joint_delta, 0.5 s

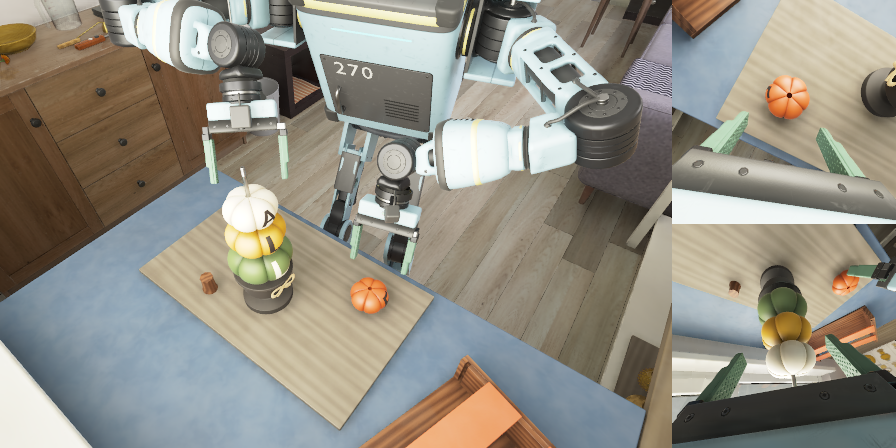R joints 122 40 -87 120 -111 73 56, 520 -93 277, 51 26 -82, -46 89 0, 110. L joints 117 36 -114 122 -127 71 96, 469 140 88, 41 0 -91, -1 -100 -1, 95. Torso joints 420. Base. Camera 999 264 759, -64 -26 -73, -37 93 -1

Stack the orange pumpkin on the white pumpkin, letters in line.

R510560470462624530251500 L495496489495488491507500
